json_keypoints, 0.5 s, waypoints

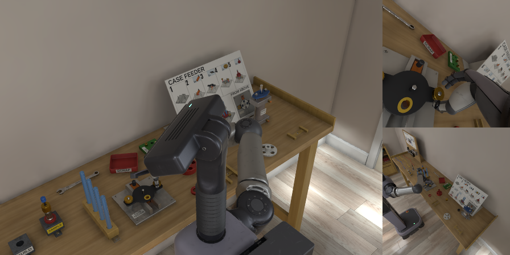R 505 -136 69, 1 0 -100, 86 -51 0, 37, tips 12 14 104, 20 64 105, 5 64 105, -8 34 55. Base. Camera -403 395 1079, 63 -49 -60, -63 -78 -3
{"arm": {"points": [504.1, -136.7, 188.7, 479.9, -121.9, 68.6, 529.4, -150.9, 68.8], "thumb": [12.1, 14.3, 104.2], "index": [19.7, 63.9, 104.9], "middle": [5.5, 64.5, 105.1], "ring": [-8.3, 34.1, 55.2]}, "base": [0.0, 0.0, 0.000]}

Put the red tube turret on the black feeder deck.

{"arm": {"points": [534.8, -305.1, 257.7, 509.9, -292.4, 137.6, 560.6, -318.4, 137.8], "thumb": [11.4, 13.9, 104.2], "index": [19.6, 63.7, 104.9], "middle": [5.0, 64.1, 105.1], "ring": [-8.3, 34.1, 55.3]}}
